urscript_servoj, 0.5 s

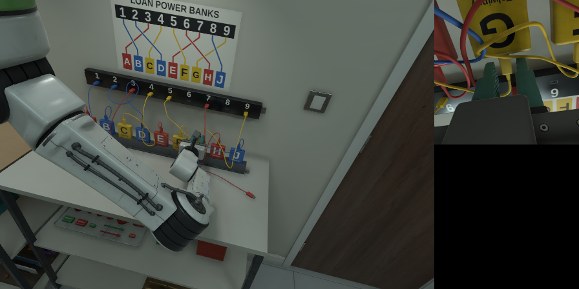R joints -85 -54 60 88 -101 -22 -25, 848 -201 993, 99 2 -10, -2 100 0, 24. Torso joints 580. Base. Camera 53 -379 1549, 81 10 -58, 21 -97 13
servoj([-1.4798, -0.9483, 1.0512, 1.5339, -1.7575, -0.3807, -0.4405])
rq_move(190)
set_torso([0.580])
set_base([0.000, 0.000, 0.0000])

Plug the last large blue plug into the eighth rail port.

servoj([-1.1740, -0.9379, 0.8802, 1.7617, -1.7214, -0.4574, -0.4216])
rq_move(182)
